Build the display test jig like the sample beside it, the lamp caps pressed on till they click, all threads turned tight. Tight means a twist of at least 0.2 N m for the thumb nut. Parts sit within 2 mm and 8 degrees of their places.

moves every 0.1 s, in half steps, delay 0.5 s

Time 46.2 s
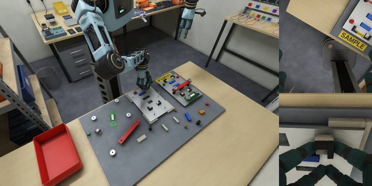C548 R508665411512595471582507557018t519481630i519516630m481505630r481495630e468585365 L571598470500600500457500410112t519566631i519434631m481434631r481566631e558539546

hold
hold
Rt500506498i500491497m500491496r500509496
R498500498t500499500i500499500m500501500r500501500
Rt500498500i500502500m500502500r500498500
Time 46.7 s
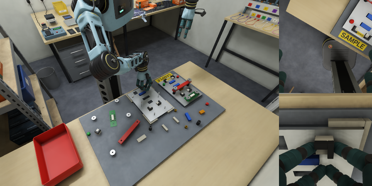C548 R508666411514597479582501557018t519481630i519516630m481505630r481495630e464583362 L571598470500600500457500410112t519566631i519434631m481434631r481566631e558539546

Rt500496500i500504500m500504500r500496500
Rt500494500i500508500m500512500r500487500
R498500500t500492500i500509500m500514500r500485500
Rt500494500i500510501r500487500
Rt500498500i500508501m500508500
R498486500t500501500i500508501m500505500r500495500
R498462498t500504500i500507501
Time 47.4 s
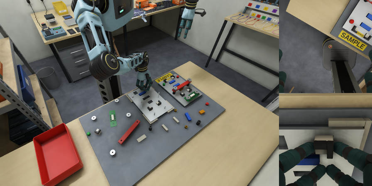C548 R508666411514597479582501557023t519479631i519517630m481508631r481493631e464583362 L571598470500600500457500410112t519566631i519434631m481434631r481566631e558539546

R486448486500498500500i500500501
R466452465500494500500i500495500
R441466432500488498500e427442451
R414484402500482498500
R396492383500478498500
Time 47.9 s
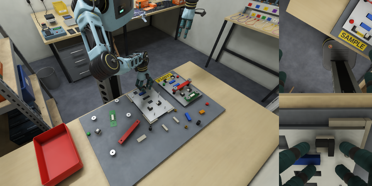C548 R508665411514597479582501557039t519472631i519528631m481522631r481478631e464582362 L571598470500600500457500410112t519566631i519434631m481434631r481566631e558539546

R387498374498476500500
R382498371498474500500i500499500
R382498371498474500500
R382498369498476498500
R382498369498476498500
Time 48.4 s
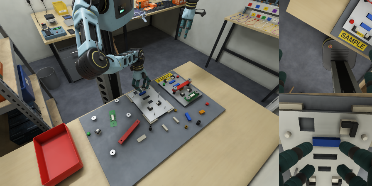C548 R501657401516597480579500562034t519475631i519526631m481524631r481476631e453573353 L571598470500600500457500410112t519566631i519434631m481434631r481566631e558539546

R382498369498476498500
R382498371498476498500e428426542
R385498372498476498500e451436534
R390498378500476500500e482446517
R409502395498480498500
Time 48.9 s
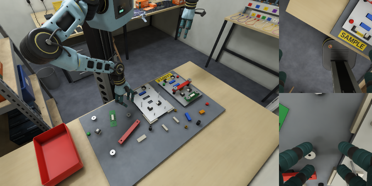C548 R478657373520597483566500575033t519475631i519525631m481524631r481476631e420552350 L571598470500600500457500410112t519566631i519434631m481434631r481566631e558539546

R437512423498486498500
R464516453496492499500
R482512478498496500500
hold
hold
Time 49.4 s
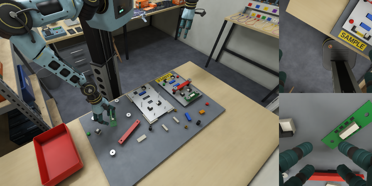C548 R454657346523597487552499586033t519475631i519525631m481524631r481476631e405537358 L571598470500600500457500410112t519566631i519434631m481434631r481566631e558540545

hold
hold
hold
hold
R501500504
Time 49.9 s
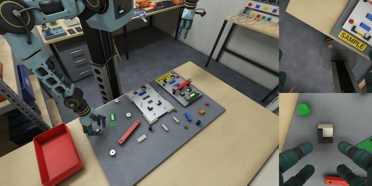C548 R445660335524596488546500589033t519475631i519525631m481524631r481476631e409535356 L571598470500600500457500410112t519566631i519434631m481434631r481566631e558540545

R501500506
hold
hold
hold
R500510502
R500522502
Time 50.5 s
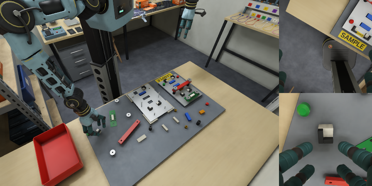C548 R446660335524596488546500589033t519475631i519525631m481524631r481476631e409535356 L571598470500600500457500410112t519566631i519434631m481434631r481566631e558540545

R500534502
R500538500498498500500t500504501i500495500m500495500r500505500
R502534502
R500526502t500504500i500495500
R498514502500500500500t500505500i500495500m500496500r500505500
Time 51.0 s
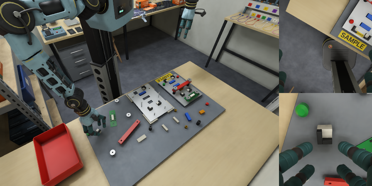C548 R446661335524596488546500589033t519475631i519525631m481524631r481476631e408536356 L571598470500600500457500410112t519566631i519434631m481434631r481566631e558540545

R498506502t500506500i500495500m500496500r500505500
Ri500495500m500496500r500505500
Rt500499500i500500499m500496500r500505500
Ri500500499m500496500r500505500
Rm500496500r500505500
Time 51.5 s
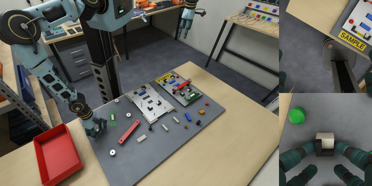C548 R446668335524596488545500589024t519479631i519520631m481520631r481480631e409543355 L571598470500600500457500410112t519566631i519434631m481434631r481566631e558540545

Rm500496500r500505500
Rm500496500r500505500
Rm500496500r500505500
Ri500501500m500496500r500505500
Rt500504499i500497499m500497499r500503499
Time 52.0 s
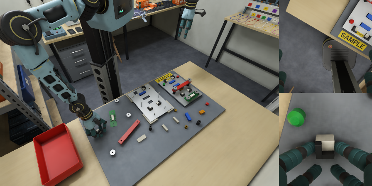C548 R446668335524596488545500589023t518480632i519519631m481514631r481487631e410543355 L571598470500600500457500410112t519566631i519434631m481434631r481566631e558540545

Rt500509497i500488496m500490495r500509495
Rt500514495i500481493m500484492r500516491
Rt500513495i500480492m500483491r500516490
Rr500515491
Rm500485492
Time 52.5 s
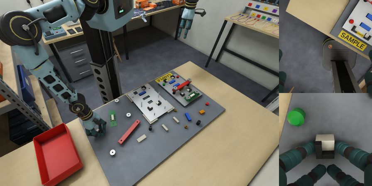C548 R446668335524596488545500589023t518480631i519519631m481510631r481493631e410543354 L571598470500600500457500410112t519566631i519434631m481434631r481566631e558540545

R501486504500502500500r500515492
R501464508500504500500
R512448524498518500500
R530444548496542501500
R553456577496570499500
R572472600494592499500e498534498
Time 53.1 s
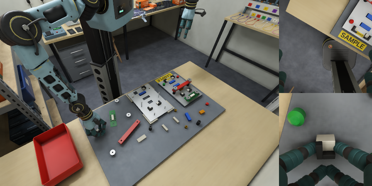C548 R446668335524596488545500589019t518483630i519518630m481507630r481496629e410543354 L571598470500600500457500410112t519566631i519434631m481434631r481566631e558540545

R587486614492606499500e551556466
R592492619490614500500
R590494621490616502500
R585496626492618503500e663596452
R583496631493618505500e676598472
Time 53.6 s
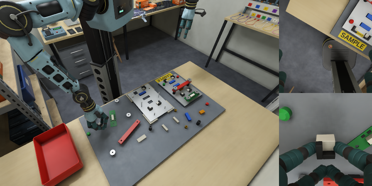C548 R450660341520596482563501578019t518483630i519518630m481507630r481496629e404539359 L571598470500600500457500410112t519566631i519434631m481434631r481566631e558540545

R582498635495618507500
R582496637497616507500
R585496639497614507500
R576502624499600506500
R560516598501580506500
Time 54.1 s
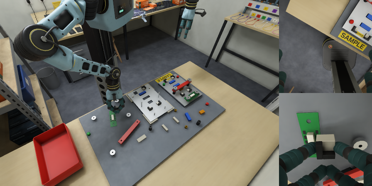C548 R468658366499595468599504509019t518483630i519518630m481507629r481496629e424554349 L571598470500600500457500410112t519566631i519434631m481434631r481566631e558539545

R539522565503552504500e552536532
R517520534502528500500
R506512513
hold
R498502500
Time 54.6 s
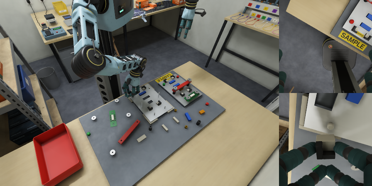C548 R484658394471593478574508433019t518483630i519518630m481507629r481496629e456573354 L571598470500600500457500410112t519566631i519434631m481434631r481566631e558539546

hold
hold
hold
hold
hold
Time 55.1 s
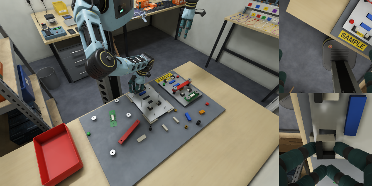C548 R489662402465593487556509418019t518483630i519518630m481507630r481496629e462578358 L571598470500600500457500410112t519566631i519434631m481434631r481566631e558539546

R498500498
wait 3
R498502500498500498500
R498506500497502496500
R498508500
R498508500
R498508502500500498500
hold
R500502500
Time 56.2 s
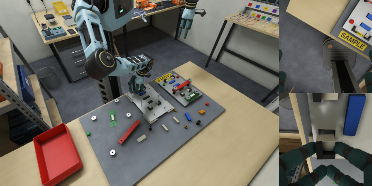C548 R489662402465593486556509418019t518483630i519518630m481507630r481496629e462578358 L571598470500600500457500410112t519566631i519434631m481434631r481566631e558539546

R502502500
R500504500499500492500
R496506501498500486500
R492506501495500483500
R492506501495500483500
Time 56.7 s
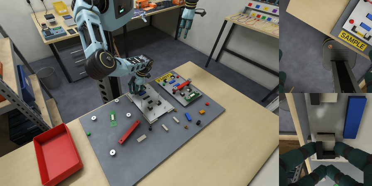C548 R489664402467593486556507417019t518483630i519518630m481507630r481496629e462578358 L571598470500600500457500410112t519566631i519434631m481434631r481566631e558539546

R494504501498500484500
R494502501
R496502503499500494500
hold
R498500500t500511496i500480491
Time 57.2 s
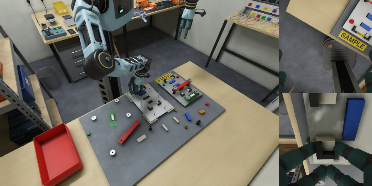C548 R489665402473595485556503417018t518483630i519518630m481507630r481496629e460578358 L571598470500600500457500410112t519566631i519434631m481434631r481566631e558539546

hold
hold
Rt500506498i500490496m500492496r500508496
R498498500t500501500i500501500m500499500r500499500
Rt500498500i500502500m500502500r500498500
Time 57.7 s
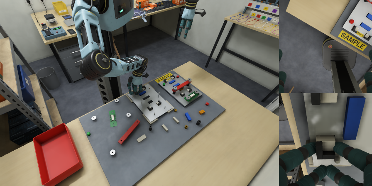C548 R488665402479596484556498417018t518483630i519518630m481507630r481496629e458578357 L571598470500600500457500410112t519566631i519434631m481434631r481566631e558539546

Rt500496500i500504500m500504500r500496500
Rt500492500i500506500m500513500r500488500
Rt500493500i500507500m500513501r500485501
Rt500498500i500502500m500511501
Ri500499501m500506501r500491501
R498490500
R498474500i500498500m500502500
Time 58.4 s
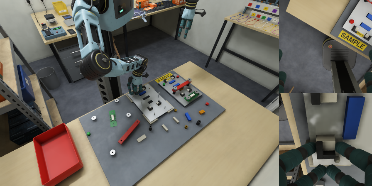C548 R488665402479596484556498417023t518481631i519520631m481509630r481493630e458578357 L571598470500600500457500410112t519566631i519434631m481434631r481566631e558539546

R501450492i500498499m500498499r500503499
R506424477502500498500t500505499i500492497m500491497r500510497
R515424441503500495500t500501500i500496499m500497499r500504499
R527446401505500493500t500506499i500490498m500491498r500509498e452434465
R537472363507500493500t500499501i500503502m500505502r500495502
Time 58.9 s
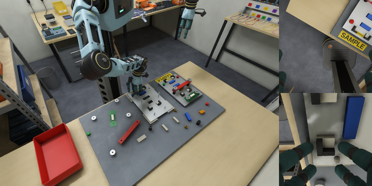C548 R488665402479596483556498417031t518477631i519524631m481522631r481478631e457578357 L571598470500600500457500410112t519566631i519434631m481434631r481566631e558539546

R544488341507500491500m500505502
R546496331509500491500
R548498328508500489500
R548498330506500489500i500501500
R547500335506500489500r500499500
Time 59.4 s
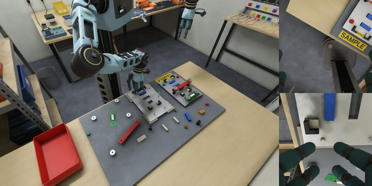C548 R490653396481597485556498417023t518479630i519519630m481517629r481483629e452570352 L571598470500600500457500410112t519566631i519434631m481434631r481566631e558539546

R540512356504500489500
R530532392503500491500
R518540432
R507532468
R503518491500500498500
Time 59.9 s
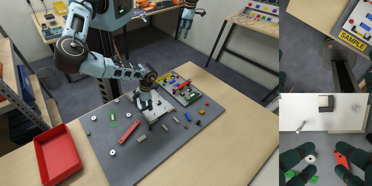C548 R502652360487599492556500417027t518479631i519521631m481521631r481479631e443561348 L571598470500600500457500410112t519566631i519434631m481434631r481566631e558539546

hold
hold
hold
hold
hold
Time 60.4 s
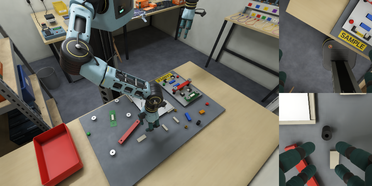C548 R508657338492600495556501417027t518479631i519521631m481521631r481478631e447563349 L571598470500600500457500410112t519566631i519434631m481434631r481566631e558539546

hold
R499498504
hold
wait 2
R498510502
R500522502500498500500
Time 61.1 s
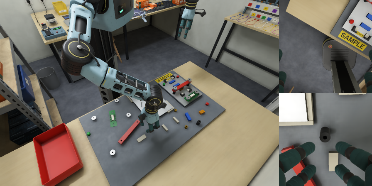C548 R509658338493600495556500417027t518479631i519521631m481521631r481478631e447563349 L571598470500600500457500410112t519566631i519434631m481434631r481566631e558539546

R500536502e521512505
R500540502t500505500i500495500m500495500r500506500
R500536502
R498526502t500505500i500495500m500495500
Rt500505500i500495500m500495500r500506500
Rt500505500i500495500m500495500r500506500
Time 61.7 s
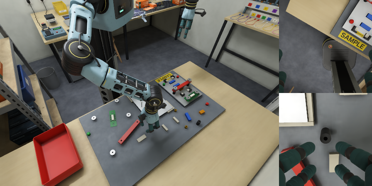C548 R509660338492600495556500417027t518479631i519521631m481521631r481478631e448564349 L571598470500600500457500410112t519566631i519434631m481434631r481566631e558539546

Rt500503500i500497500m500495500
Rt500499500i500500499m500495500r500506500
Ri500500499m500495500r500506500
Rm500495500r500506500
Rm500495500r500505500
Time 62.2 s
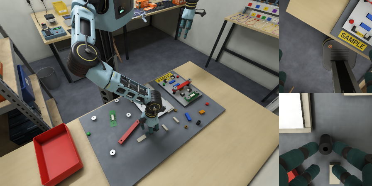C548 R509667338492600495557500418016t518484631i519516631m481516631r481484631e451567350 L571598470500600500457500410112t519566631i519434631m481434631r481566631e558540546

Rm500495500
Rt500506498i500493498m500494497r500507497
Rt500510496i500485494m500487493r500514492
Rt500514494i500480491m500482489r500519488
Rt500512495r500518489
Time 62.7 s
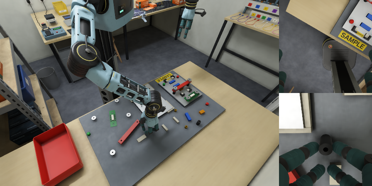C548 R509667338493600495557500418016t518484631i519516631m481509631r481493631e451567350 L571598470500600500457500410112t519566631i519434631m481434631r481566631e558540546

hold
hold
R498482502
R497462509
R491428530
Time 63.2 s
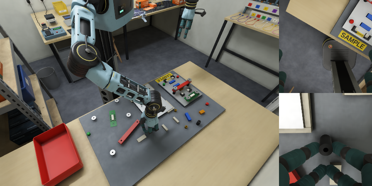C548 R509667338493600495557500418012t518487630i519514630m481506631r481495631e451567350 L571598470500600500457500410112t519566631i519434631m481434631r481566631e558540546

R481404562
R468402604
R457418636
R453446651
R456474645
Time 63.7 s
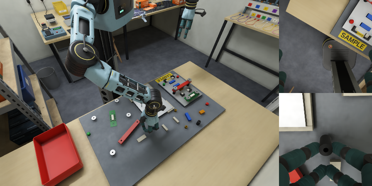C548 R509663339493600495557500418011t518487630i519514630m481506630r481496630e450566350 L571598470500600500457500410112t519566631i519434631m481434631r481566631e558540546

R467502609
R479518570
R488520536
hold
hold
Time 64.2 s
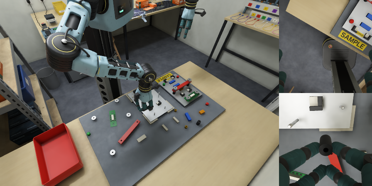C548 R501647362493600494557499418011t518487630i519514630m481506630r481496630e439558347 L571598470500600500457500410112t519566631i519434631m481434631r481566631e558540546

hold
hold
hold
R500502500
R500506500500500498500
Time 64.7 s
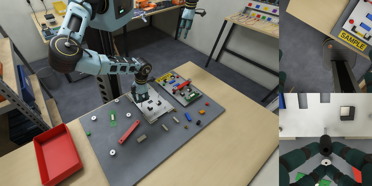C548 R498649373493600495557500418011t518487630i519514630m481506630r481496630e439560348 L571598470500600500457500410112t519566631i519434631m481434631r481566631e558540546

R500508500
R498508502
R498508502
R498510502
R498516500e510502500
R498524500e512504500
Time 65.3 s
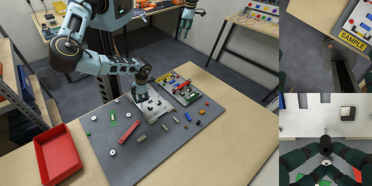C548 R498650373493600495557500418011t518487630i519514630m481506630r481496630e439560348 L571598470500600500457500410112t519566631i519434631m481434631r481566631e558540546

R500532500
R498538502
R498542502
R498538502
R498530500498500498500
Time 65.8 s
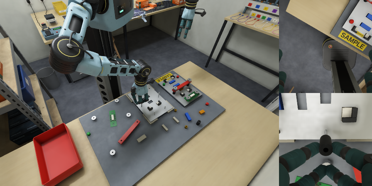C548 R498653373493600495557500418011t518487630i519514630m481506630r481496630e440561348 L571598470500600500457500410112t519566631i519434631m481434631r481566631e558540546

R498520500
R498510500
R498506502
hold
hold
